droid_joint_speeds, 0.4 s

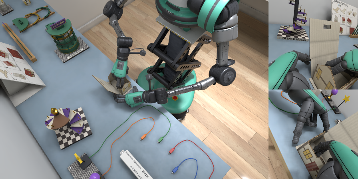R joints 47 29 -60 112 28 -78 36, 461 -3 19, -2 -6 -100, 87 49 -5, 83, tips 15 -2 124, 24 95 126, 6 95 125, -10 40 66, -22 39 60. L joints 20 33 -23 100 76 -46 15, 510 66 30, -12 -78 -62, -98 21 -7, 96, tips 15 12 123, 23 -107 124, 6 -106 125, -10 -41 66, -21 -40 60. Torso joints 236. Base. Camera 768 484 910, -30 -39 -87, -73 68 -5

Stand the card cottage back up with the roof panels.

[0.00, 0.00, 0.00, 0.00, 0.00, 0.00, 0.00, 0.11, 0.000, 0.000, 0.000, 0.000, 0.000, 0.000, 0.002, 0.004, 0.000, 0.000, 0.000, 0.000, 0.000, 0.000, 0.000, -0.30, -0.14, 0.03, 0.36, -1.01, 0.18, 0.96, 0.00, 0.000, 0.000, 0.000, 0.000, 0.000, 0.000, 0.000, 0.000, 0.000, 0.000, 0.000, 0.000, 0.000, 0.000, 0.000, 0.000, 0.000, 0.000, 0.000]
